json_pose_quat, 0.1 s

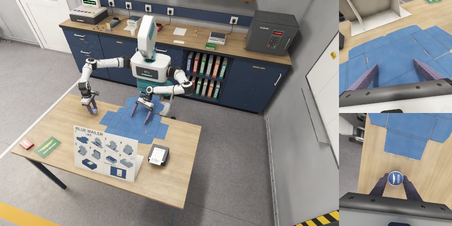R 550 -322 847, -1 0 -100, 99 12 -1, 53. L 502 53 820, 67 -21 -71, -29 -96 0, 128. Base. Camera 1334 532 1952, -64 -17 -75, -29 96 3
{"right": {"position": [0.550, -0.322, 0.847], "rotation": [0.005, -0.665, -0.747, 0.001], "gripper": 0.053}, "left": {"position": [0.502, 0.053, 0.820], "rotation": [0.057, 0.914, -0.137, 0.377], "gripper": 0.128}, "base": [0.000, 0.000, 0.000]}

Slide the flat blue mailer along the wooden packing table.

{"right": {"position": [0.567, -0.341, 0.846], "rotation": [-0.002, -0.665, -0.747, -0.001], "gripper": 0.044}, "left": {"position": [0.475, 0.051, 0.809], "rotation": [0.056, 0.923, -0.140, 0.354]}}
